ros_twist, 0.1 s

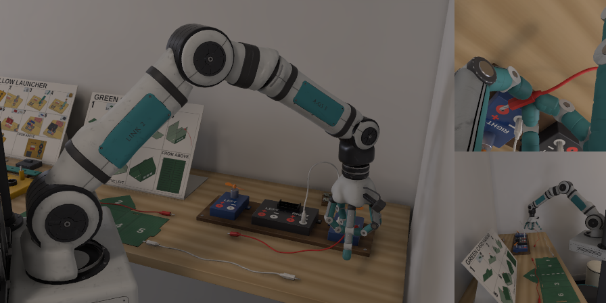R 693 18 79, 7 0 -100, -52 86 -4, 8, tips 0 -11 133, 100 -32 140, 7 10 132, -7 11 133, -89 -29 145. Base. Camera 42 -788 617, 36 87 -33, 93 -37 3

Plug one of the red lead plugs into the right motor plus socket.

twist: {linear: {x: 0.026, y: 0.029, z: -0.123}, angular: {x: -0.01, y: 0.18, z: 0.62}}
gripper: {position: 0.000}
thumb: {thumb_x: 0.000, thumb_y: 0.000, thumb_z: 0.000}
index: {index_x: 0.000, index_y: 0.000, index_z: 0.000}
middle: {middle_x: 0.000, middle_y: 0.000, middle_z: 0.000}
ring: {ring_x: 0.000, ring_y: 0.000, ring_z: 0.000}
little: {little_x: 0.000, little_y: 0.000, little_z: 0.000}
cmd_vel: {linear: {x: 0.000, y: 0.000}, angular: {z: 0.00}}
